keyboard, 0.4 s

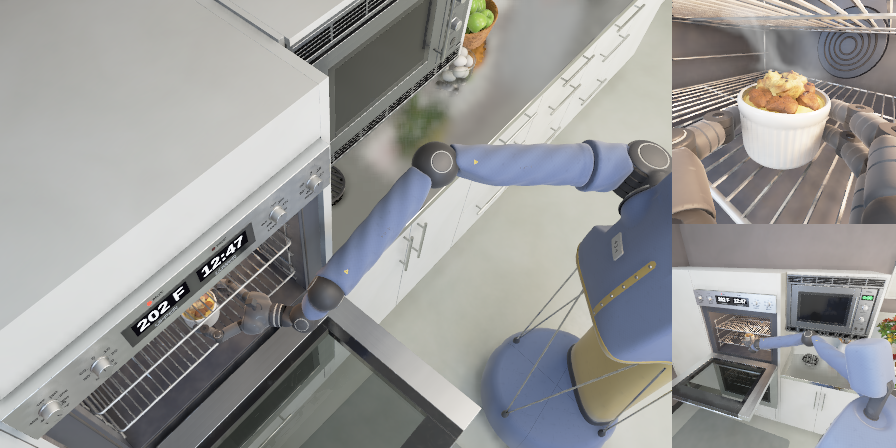R -345 1430 634, -98 11 14, 14 0 99, 85, tips 0 -55 176, 15 53 178, -15 52 178. Camera 2624, 0 85 53, 100 0 0

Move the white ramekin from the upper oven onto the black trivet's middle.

> d62 r1 s36 e1 x15
